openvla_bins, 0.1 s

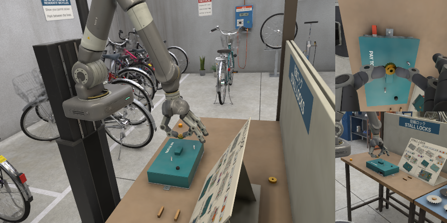R 57 106 1034, 20 92 34, 92 -6 -39, 19, tips 0 -23 157, 30 100 174, 0 19 160, -30 100 174. Base. Camera 599, -10 -92 -38

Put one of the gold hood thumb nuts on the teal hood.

125 133 121 128 128 128 7 128 128 128 128 128 128 128 128 128 128 128 128 128 128 128
